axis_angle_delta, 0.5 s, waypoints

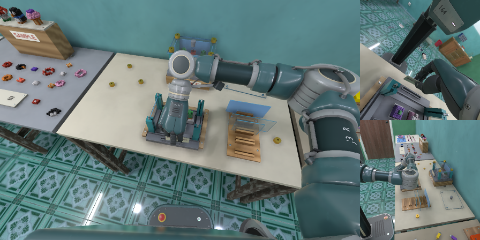R 349 18 94, -5 7 -100, -99 15 6, 0, tips 14 40 124, 24 52 126, 7 54 125, -10 42 56, -22 42 51. Base. Head 2 57. Camera 124 1 542, 55 2 -84, 4 -100 0

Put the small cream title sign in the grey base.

position: 1.9 2.3 -2.4; rotation: 0.78 -0.60 -0.18 0.4; thumb: 0.2 1.5 -0.6; index: -0.2 -0.8 -0.3; middle: -0.1 -0.6 -0.4; ring: 0.0 0.0 0.0; little: 0.1 0.0 0.0
base: 0.0 0.0 0.0
head: -0.1 0.0
